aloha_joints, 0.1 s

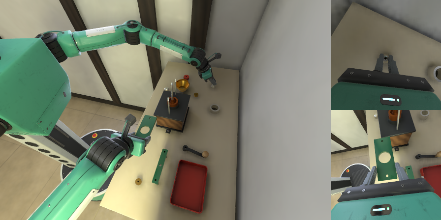R joints 88 56 -88 118 -79 52 -18, 540 -124 952, 16 62 -77, 97 -24 1, 55. L joints 87 29 -103 51 80 -46 -148, 894 314 837, 57 1 -82, 2 -100 1, 15. Torso joints 554. Base. Camera 688 -379 1474, -9 60 -80, 100 7 -6
[1.523, 0.505, -1.806, 0.890, 1.397, -0.798, -2.590, 0.14, 1.536, 0.975, -1.529, 2.056, -1.387, 0.916, -0.321, 0.50, 0.554, 0.000, 0.000, 0.000]

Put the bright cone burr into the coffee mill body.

[1.519, 0.502, -1.804, 0.885, 1.401, -0.794, -2.594, 0.00, 1.471, 1.047, -1.590, 2.090, -1.428, 0.838, -0.388, 0.41, 0.555, 0.000, 0.000, 0.000]
